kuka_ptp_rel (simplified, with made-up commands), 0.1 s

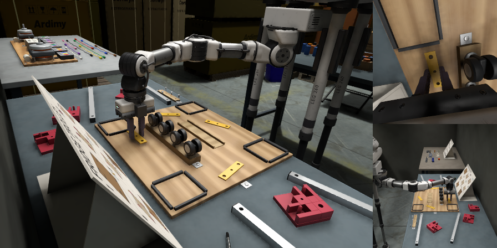R joints 33 92 -91 60 -88 90 -63, 900 -38 19, 0 0 -100, -100 1 0, 23. Torso joints 559. Base. Camera 1232 611 420, -57 -69 -45, -78 62 5

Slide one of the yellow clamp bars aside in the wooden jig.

PTP_REL {A1 0.09, A2 -0.12, A3 -0.07, A4 0.13, A5 -0.07, A6 -0.13, A7 0.04}
GRIP(0.0)
